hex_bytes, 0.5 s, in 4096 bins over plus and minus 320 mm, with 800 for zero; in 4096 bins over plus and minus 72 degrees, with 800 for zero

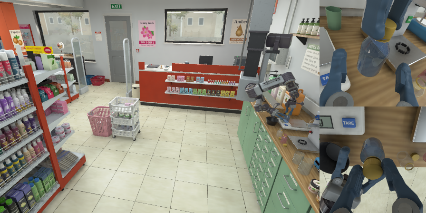R 1173 741 1523, 0 100 -1, 7 -1 -100, 26. L 1155 795 1544, 65 22 -73, -75 0 -67, 72. Base. Camera 934, 0 41 91, 100 0 0

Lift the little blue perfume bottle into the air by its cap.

800800800800800800CB08157FF876800800800000800800800
